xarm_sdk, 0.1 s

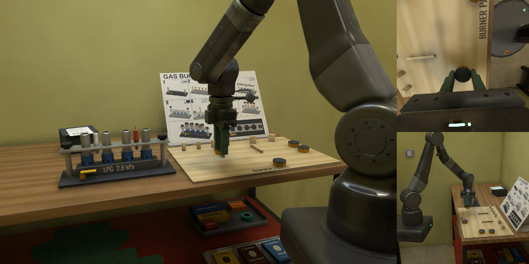R 426 223 68, 0 0 -100, -97 -25 0, 38. Base. Camera -409 337 325, 97 -6 -24, -6 -100 -1
arm.set_servo_cartesian([425.6, 222.6, 67.7, -179.8, -0.3, -75.7])
arm.set_gripper_position(291)
base.move(0.0, 0.0, 0.0)

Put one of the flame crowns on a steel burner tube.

arm.set_servo_cartesian([415.1, 265.1, 97.1, -179.9, -0.2, -75.6])
arm.set_gripper_position(0)
base.move(0.0, -0.1, 0.0)
